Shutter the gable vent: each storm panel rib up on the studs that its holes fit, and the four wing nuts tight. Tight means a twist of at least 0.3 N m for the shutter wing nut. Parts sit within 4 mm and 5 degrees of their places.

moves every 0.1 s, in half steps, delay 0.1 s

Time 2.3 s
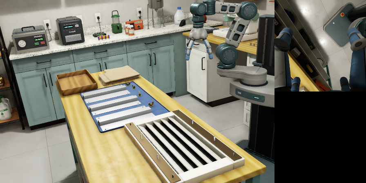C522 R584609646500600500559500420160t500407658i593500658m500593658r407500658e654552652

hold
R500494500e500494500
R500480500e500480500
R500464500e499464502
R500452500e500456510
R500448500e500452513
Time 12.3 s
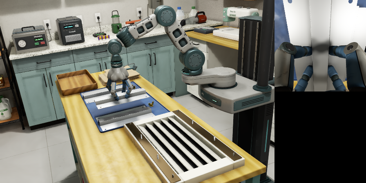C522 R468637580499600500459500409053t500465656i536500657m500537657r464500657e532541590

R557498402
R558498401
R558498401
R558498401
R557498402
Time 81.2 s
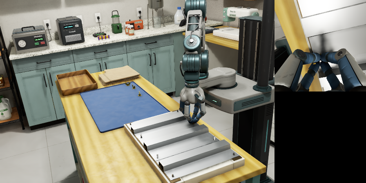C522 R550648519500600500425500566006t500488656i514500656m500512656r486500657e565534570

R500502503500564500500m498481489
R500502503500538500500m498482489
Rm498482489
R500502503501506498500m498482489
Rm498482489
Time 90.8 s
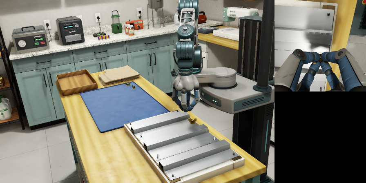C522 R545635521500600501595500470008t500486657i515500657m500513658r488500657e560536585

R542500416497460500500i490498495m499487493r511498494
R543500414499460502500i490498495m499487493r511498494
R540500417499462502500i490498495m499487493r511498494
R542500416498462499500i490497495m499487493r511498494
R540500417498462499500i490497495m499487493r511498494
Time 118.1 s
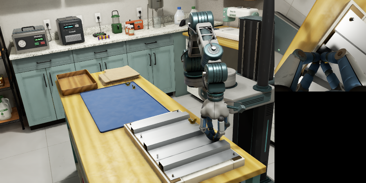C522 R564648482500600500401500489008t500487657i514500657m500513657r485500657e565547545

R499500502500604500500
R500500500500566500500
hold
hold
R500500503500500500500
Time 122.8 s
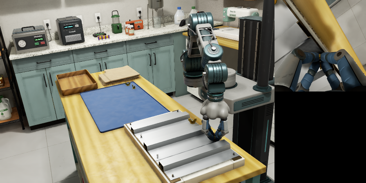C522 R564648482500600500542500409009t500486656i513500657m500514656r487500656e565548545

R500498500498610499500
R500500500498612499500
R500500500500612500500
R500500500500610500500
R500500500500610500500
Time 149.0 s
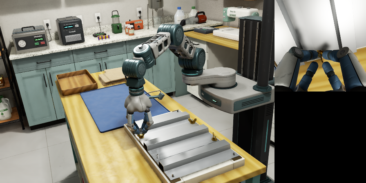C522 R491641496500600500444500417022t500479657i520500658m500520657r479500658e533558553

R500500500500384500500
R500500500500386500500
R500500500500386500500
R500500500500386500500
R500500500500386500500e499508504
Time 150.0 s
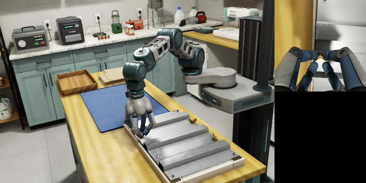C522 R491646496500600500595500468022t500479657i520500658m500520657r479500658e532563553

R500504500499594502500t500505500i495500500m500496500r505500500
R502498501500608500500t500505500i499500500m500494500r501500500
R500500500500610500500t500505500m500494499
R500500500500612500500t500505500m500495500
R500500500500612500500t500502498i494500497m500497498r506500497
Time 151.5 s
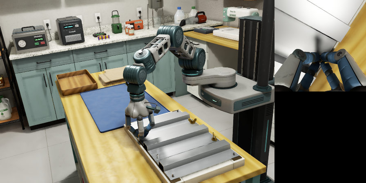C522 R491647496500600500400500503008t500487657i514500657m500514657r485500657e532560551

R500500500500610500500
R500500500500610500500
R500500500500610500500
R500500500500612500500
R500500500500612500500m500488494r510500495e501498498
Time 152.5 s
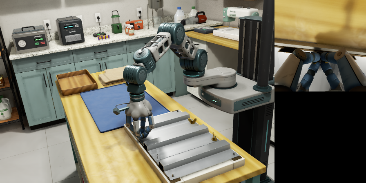C522 R491647496500600500532500595008t500487657i514500657m500514657r485500657e533557549

hold
hold
R500476500500488500500t500504498i495500497m500494497r505500498
R500456500500472500500t500501500i501500500m500501500r499500500
R500458500500438500500t500497500i502500500m500503500r497500500
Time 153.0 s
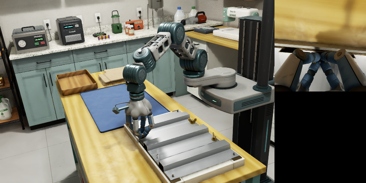C522 R491646496500600500529500596007t500488657i514500657m500513657r486500657e534556549

R500476500499406502500t500495500i505500500m500505500r495500500
R500500500500390500500t500493500i506500500m500506500r495500500
R499504502500386500500t500494500i505500500m500505500r496500500e493510505
R502500501500386500500t500496501
R500500503500386500500m500502501
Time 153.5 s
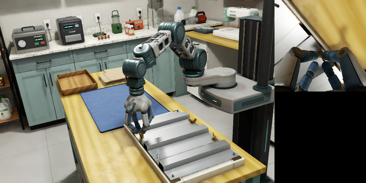C522 R491641496500600500445500583020t500480657i519500657m500519657r480500657e534556551

R500500500500386500500
R500500500500386500500
R500500500500386500500e495514506
R500500500500386500500
R500500500500386500500
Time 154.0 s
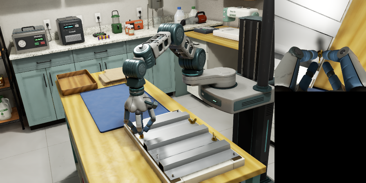C522 R491641496500600500400500495023t500479658i520500657m500521658r480500657e533558552

R500500500500384500500
R501500498500384500500
R499500502500386500500
R500500500500386500500
R500500500500386500500
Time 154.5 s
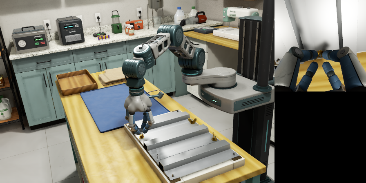C522 R491641496500600500453500412023t500479658i520500657m500521658r480500657e533559553

R500500500500386500500e498512503
R500500500502386501500
R500500500500386500500
R501500498500386500500
R500500500500386500500
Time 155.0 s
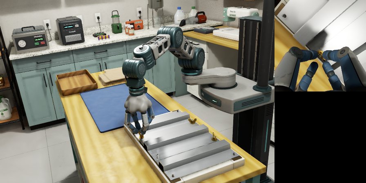C522 R491641496500600500552500415023t500479658i520500657m500521658r480500657e532561553

R500502500500390500500
R500522500500416500500
R499540502499454502500t500505500i496500501m500494500r504500501
R499532502499518502500e498514503
R502512501500576500500t500505500i495500500m500494500r504500500
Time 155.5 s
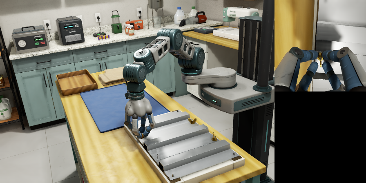C522 R491647496500600500594500467019t500481658i519500658m500519658r481500658e532563553

R500500500500606500500t500505500i494500500m500499500r506500500
R500500500500612500500t500500499i494500499m500500499r506500499
R500500500500610500500t500500499i494500500
R500500500500610500500t500503499i497500499m500495499r502500499
R500500500500610500500t500507497i494500496m500491496r506500496e498502499
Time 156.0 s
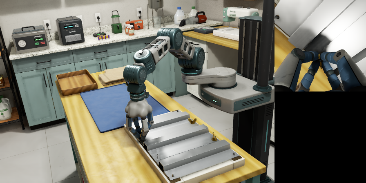C522 R491647496500600500530500405016t500483658i514500659m500518658r486500658e532563553

R500500500500612500500t500510496i489500493m500487494r511500494
R500500500500612500500t500510495i487500492m500486493r513500493
R498500499500610500500
R498500499500610500500t500508497m500488494
R500500500500610500500
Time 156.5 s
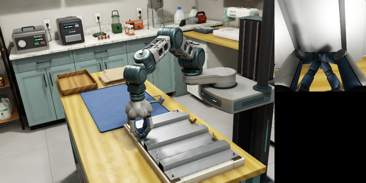C522 R491647496500600500436500423009t500486657i513500657m500514657r487500657e532562552

R500500500500610500500
R500500500500610500500
R498500499499610502500e502498501
R499500502499612502500
R499500502500612500500
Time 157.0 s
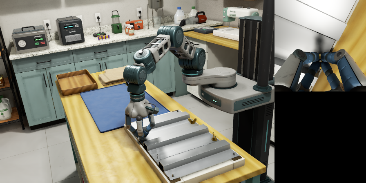C522 R491647496500600500401500512009t500486657i513500657m500514657r487500657e533560551

R499500502500610500500
R499500502500610500500
R499500502500610500500
R500500500500610500500
R499500502500612500500
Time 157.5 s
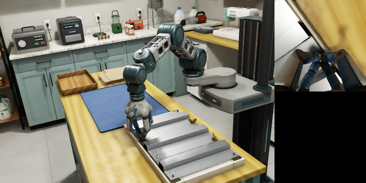C522 R491647496500600500456500590009t500487657i513500657m500514657r487500657e533558550

R499500502500612500500e501496498
R500500500500604500500
R500500500500566500500
hold
Rt500506497i489500495m500491496r510500495
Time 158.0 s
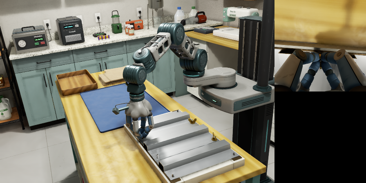C522 R491647496500600500534500594009t500487657i513500657m500515657r487500657e533557549

Rt500505498i491500496m500492497r509500496
hold
R500488503500494500500t500503499i495500498m500496498r504500498
R500468503500484500500t500500499i500500499m500500499r500500499
R500460500500458500500t500498499i502500499m500502499r498500499
R500470500499420502500t500496500i504500500m500505500r496500500
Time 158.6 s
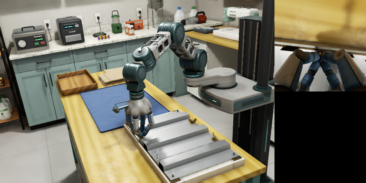C522 R491644496500600500526500597009t500486658i514500657m500514657r486500657e534556550

R500492500500396500500t500493500i507500500m500506500r494500500
R500502500500388500500e495512506
R500502500500386500500t500497500i504500500m500503500r496500500
R502500501500384500500
R500500500500384500500
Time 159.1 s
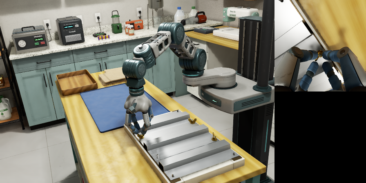C522 R491642496500600500437500578022t500479657i520500657m500520657r480500657e534557551

R500500500500386500500
R500500500500386500500
R500500500500386500500
R500500500500386500500e495512503
R500500500500386500500
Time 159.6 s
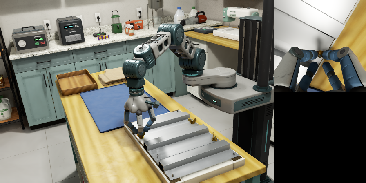C522 R491642496500600500401500485023t500479658i521500657m500521657r479500657e533558552

R500500500500386500500
R500500500500386500500
R500500500500386500500
R500500500500386500500
R500500500500386500500e498510503
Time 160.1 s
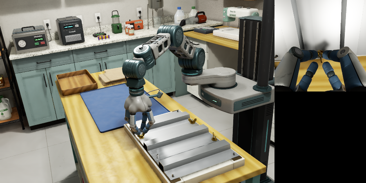C522 R491642496500600500462500407023t500479658i521500657m500521657r479500657e533560553

R500500500500386500500
R499500502500386500500
R500500500500386500500
R501500498500384500500
R500500500500384500500e501510506
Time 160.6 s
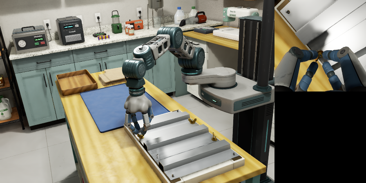C522 R491642496500600500560500420023t500479658i521500657m500521657r479500657e532561553

R500512500500402500500
R500532500500432500500
R500538500500486500500t500505500i496500500m500496500r504500500
R500522500499550502500
R500504503499594502500t500505500i496500500m500496500
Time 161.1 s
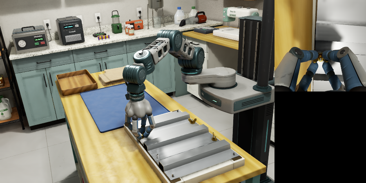C522 R491647496500600500592500461019t500481658i519500657m500520657r481500657e532565553

R500498500500610500500t500505500i501500500m500495500r499500500
R500500500500612500500t500505500i501500500e500500497
R500500500500610500500t500505500m500495500
R500500500500610500500t500500499m500498500
R501500498500610500500t500504498i494500498m500495498r505500498
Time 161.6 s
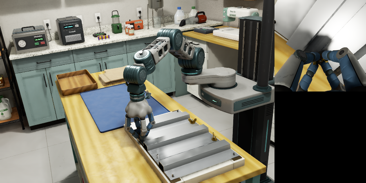C522 R491647496500600500520500402009t500487659i519500658m500515658r480500657e532563553

R500500500500610500500t500507496i490500496m500491495r510500496
R500500500500610500500t500510495i487500494m500488493r513500494
R500500500500612500500e500496497
R500500500500612500500i490500495
R500500500500610500500r509500496
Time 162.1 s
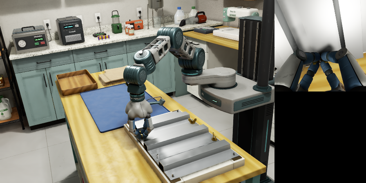C522 R491648496500600500428500430008t500487657i516500657m500514657r484500656e532562552

R498500499500610500500
R498498499500610500500e500498500
R500498500499610502500
R500500500499610502500
R498500499500612500500
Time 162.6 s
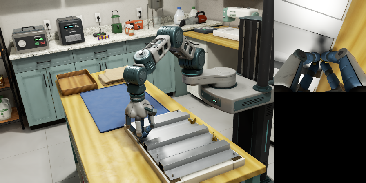C522 R492648496500600500402500522008t500487657i516500656m500514657r484500656e532560551

R498500499500610500500
R499500502500610500500
R499498502499610502500t500508496i493500497e502496501
R499500502500612500500
R499500502500612500500
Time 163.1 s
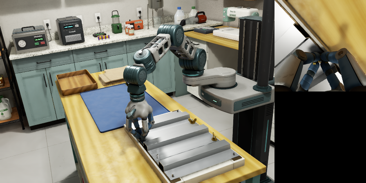C522 R491648496500600500466500594008t500487657i515500656m500514657r484500656e533558550

R499500502500610500500
R499500502500586500500
R500500500500544500500
Rm499488493
hold
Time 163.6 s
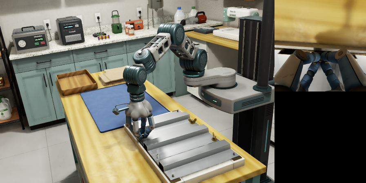C522 R491648496500600500534500594008t500487657i515500657m500514657r484500656e533557549

R500500500500500500500
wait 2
R499476502500488500500t500506497i495500497m499491496r506500497
R499456502500472500500t500502499i498500499m500497499r502500499
R500460500500438500500t500499500i502500500m500502500r498500500
R500478500499406502500t500495501i505500501m500505501r495500501
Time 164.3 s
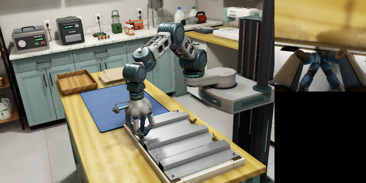C522 R491644496500600500526500597004t500489656i514500656m500512656r485500656e534556550

R500500500500388500500t500490501i506500501m500508501r494500501e495510506
R500500500500386500500m500507501r496500501
R502500501500386500500
R500500500500386500500
R500502500500386500500
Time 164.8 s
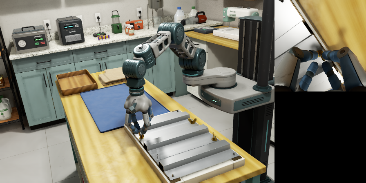C522 R491642496500600500437500577021t500479657i520500657m500520657r480500657e534557552

R499500502500386500500
R500498500500386500500e496512505
R501500498500386500500
R502502501500386500500
R500500500500386500500
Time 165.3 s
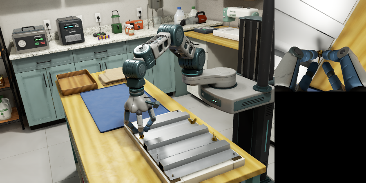C522 R491642496500600500401500485023t500479658i520500657m500521657r480500657e533559552

R500498500500386500500
R500500500500384500500
R500500500500384500500e496512502
R500500500500386500500
R499500502500386500500
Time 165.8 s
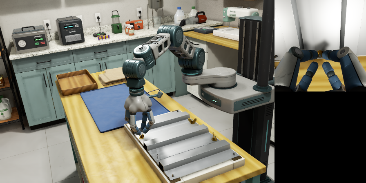C522 R491642496500600500463500407023t500479658i520500657m500521657r480500657e533560553

R500500500500386500500
R501500498502386501500
R500500500500386500500
R500500500500386500500
R499504502500392500500e499512504
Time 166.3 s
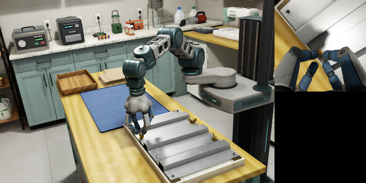C522 R491642496500600500561500420023t500479658i520500657m500521657r480500657e532562553

R502522501499416502500
R502538501500454500500t500505500i496500500m500496500r504500500
R500532500500518500500
R500512497500574500500t500505500m500496500
R500500500500604500500t500500499i496500500m500501500r504500500
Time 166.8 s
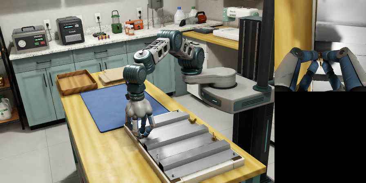C522 R491647496500600500592500461017t500482658i518500657m500518657r482500657e532565553

R500500500500610500500t500500499i496500500m500501500r504500500
R500502500500610500500e500498500
R500500500500610500500i501500500r504500500
R500500500500610500500t500503499i496500498m500496498r504500498
R500500500500610500500t500508496i488500493m500487494r511500493
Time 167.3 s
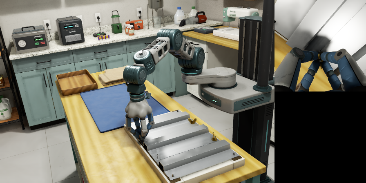C522 R491647496500600500521500402018t500482657i515500657m500519657r486500658e532563553

R500500500500608500500t500513494i480500489m500481490r518500489
R500500500500608500500t500513493i480500488m500481489r519500488e500500500
R500500500500610500500t500510495i481500489m500483491r519500489
R500500500500610500500m500485492
R500500500500610500500t500509495
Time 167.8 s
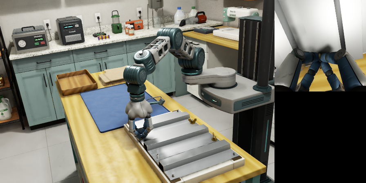C522 R491648496500600500430500429009t500486656i512500656m500514655r487500656e532562552

R500500500500610500500
R500500500500610500500
R500500500500610500500
R500500500500608500500e500500500
R500500500500608500500r519500488
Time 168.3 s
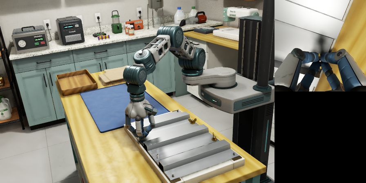C522 R491648496500600500402500520009t500486656i512500656m500514656r487500656e532560551

R500500500500610500500
R500500500499610502500
R500500500499604502500
R500500500500596500500
R500502500500580500500m500484491r517499490
